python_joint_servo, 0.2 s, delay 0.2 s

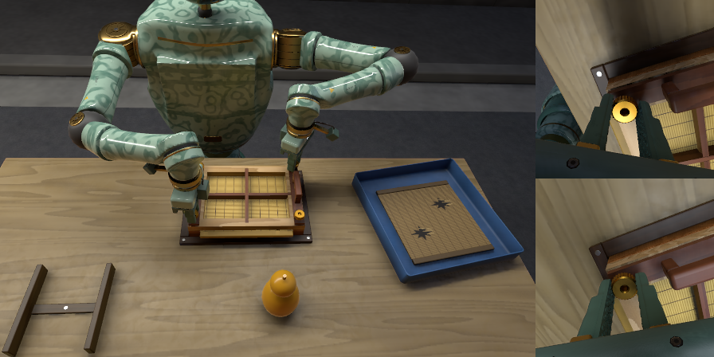R joints 87 8 -68 77 126 -136 -147, 526 -24 87, 0 0 -100, -99 14 0, 24. L joints 118 61 -106 132 131 -103 161, 362 240 88, 0 0 -100, 86 -52 0, 26. Torso joints 321. Base. Camera 1026 94 800, -65 7 -76, 5 100 5
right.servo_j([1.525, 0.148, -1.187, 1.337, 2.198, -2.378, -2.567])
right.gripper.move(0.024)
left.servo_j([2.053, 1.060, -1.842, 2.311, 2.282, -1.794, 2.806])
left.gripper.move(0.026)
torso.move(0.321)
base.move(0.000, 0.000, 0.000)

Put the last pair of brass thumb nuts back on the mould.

right.servo_j([1.520, 0.151, -1.187, 1.344, 2.193, -2.376, -2.567])
right.gripper.move(0.012)
left.servo_j([2.047, 1.060, -1.842, 2.309, 2.274, -1.790, 2.803])
left.gripper.move(0.012)
